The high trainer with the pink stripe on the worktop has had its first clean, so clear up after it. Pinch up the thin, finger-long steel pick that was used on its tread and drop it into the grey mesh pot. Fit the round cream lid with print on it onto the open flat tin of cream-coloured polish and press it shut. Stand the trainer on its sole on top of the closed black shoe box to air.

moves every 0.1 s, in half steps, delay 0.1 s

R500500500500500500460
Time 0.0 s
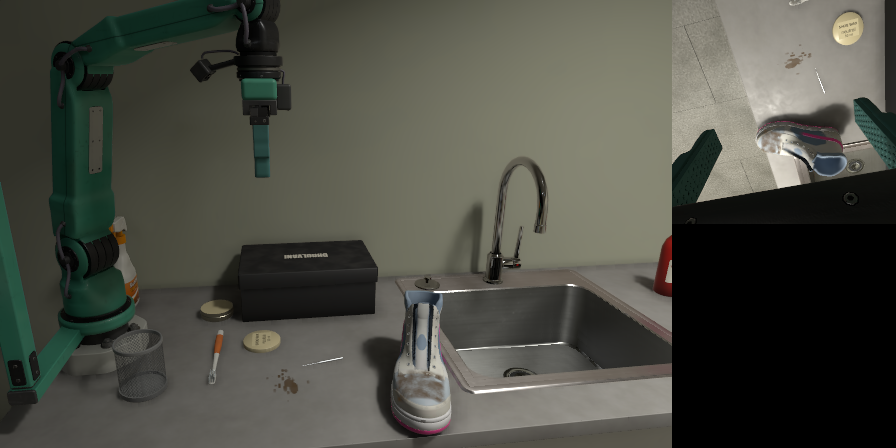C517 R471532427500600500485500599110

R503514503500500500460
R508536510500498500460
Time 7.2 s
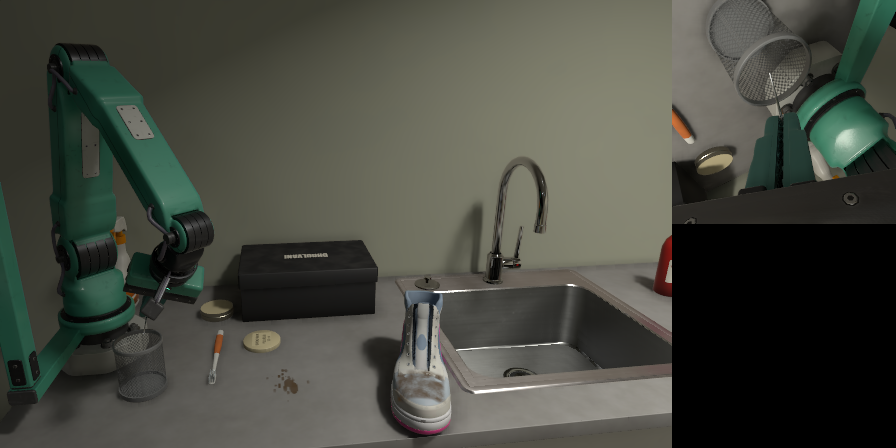C517 R416596431449576540415464462003

R473550497519492493500
R487560499
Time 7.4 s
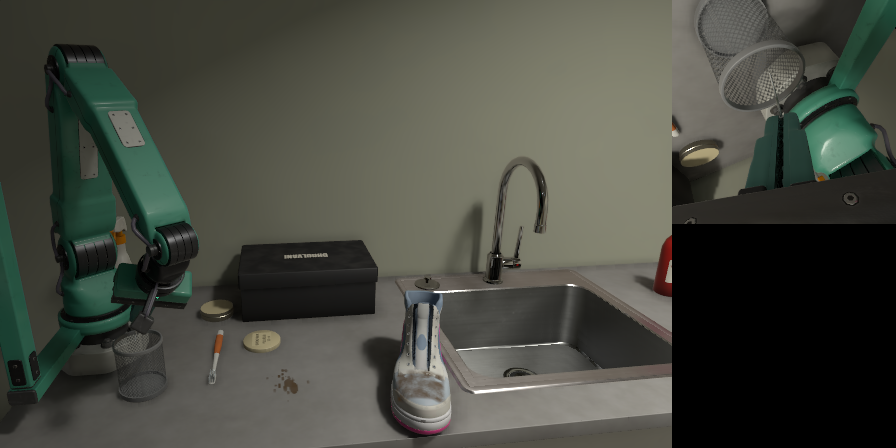C517 R413599431450574545416469456003

R496556500
R500540500
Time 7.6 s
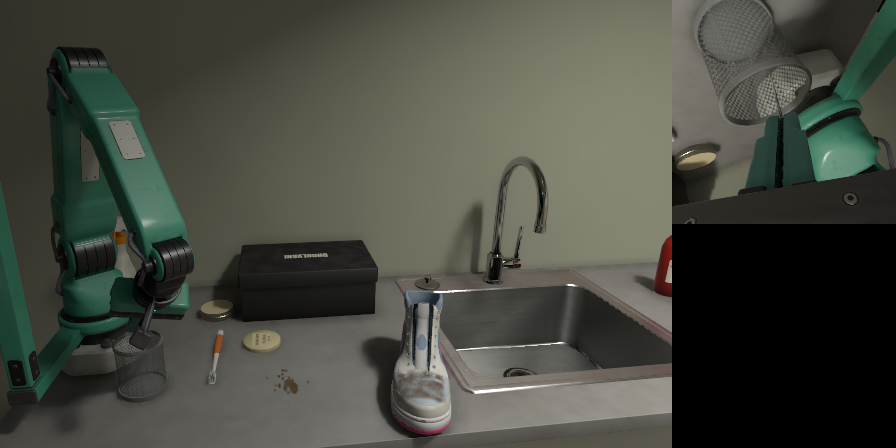C517 R412605430450573546416471454003

hold
hold
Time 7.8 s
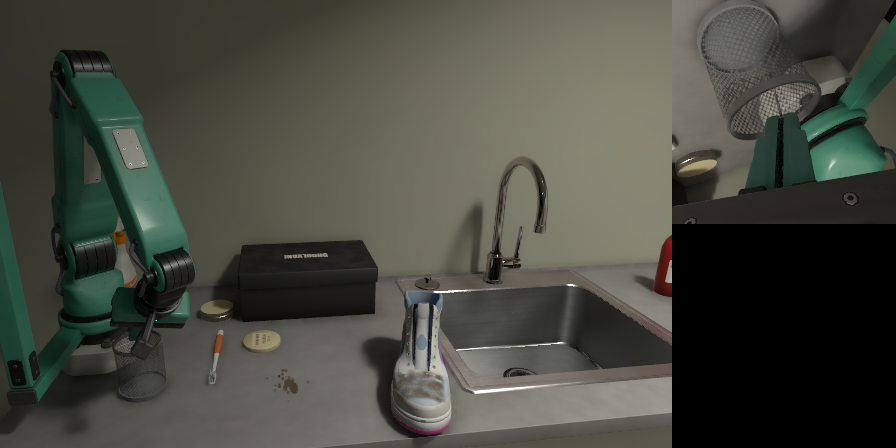C517 R412607430450573546416471454003

hold
hold
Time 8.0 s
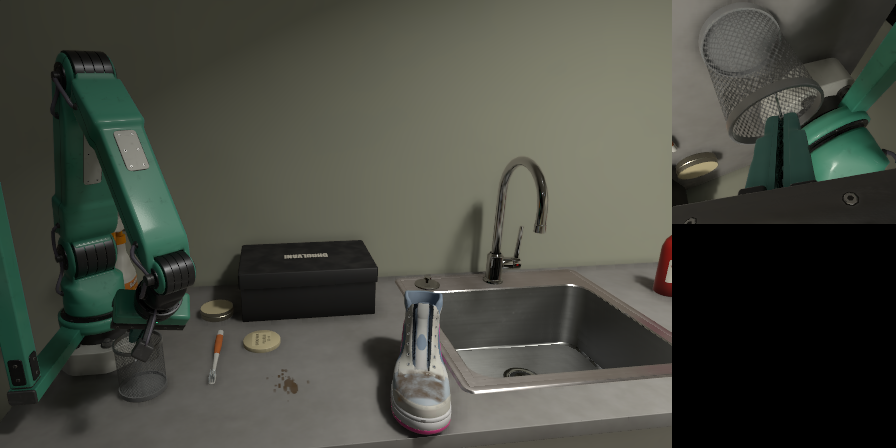C517 R412608430450573546416471454003

R500500500500500500514
hold
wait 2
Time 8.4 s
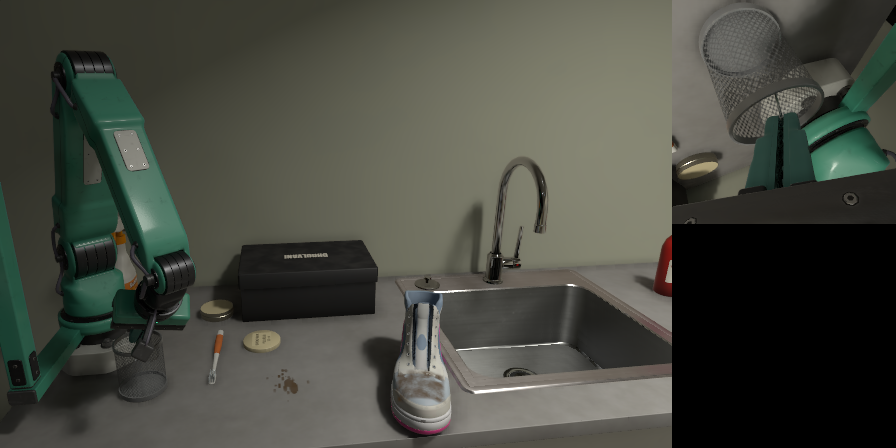C517 R412608430450573546416471454009

R501498498
R508488497499494493500
